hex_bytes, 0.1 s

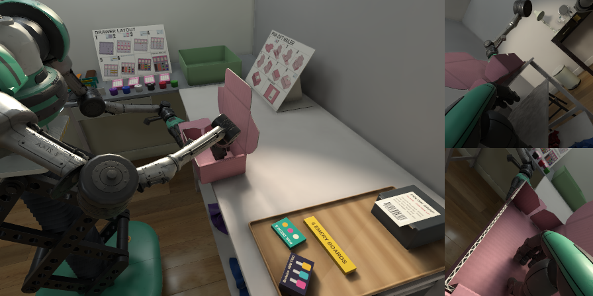R -25 548 684, 13 99 6, -34 -2 94, 28, tips 15 26 123, 21 68 124, 4 71 126, -13 71 121, -27 74 109. L -202 646 929, 43 75 -51, -26 64 73, 92, tips 15 9 124, 21 -97 126, 4 -100 125, -12 -100 122, -28 -100 104. Base. Camera 1346, -2 59 81, 100 3 0

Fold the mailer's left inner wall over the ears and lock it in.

800800800800800800A968008008008008008008008008008008008008008008007B678377B8447E48063E97FE7E48027FF8287FF80082F80080082D803800800800800800800
